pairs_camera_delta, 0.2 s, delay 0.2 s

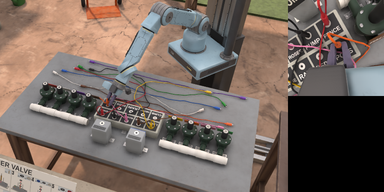R -174 34 1686, -47 87 13, -78 -48 40, 13. Base. Camera 1268, 3 -72 -69

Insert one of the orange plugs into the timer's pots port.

position x=+2 y=+2 z=+1 rotation rx=+0.3 ry=+0.1 rz=+0.0 grip=+13 | base forward=+0 left=+0 turn_left=+0.0
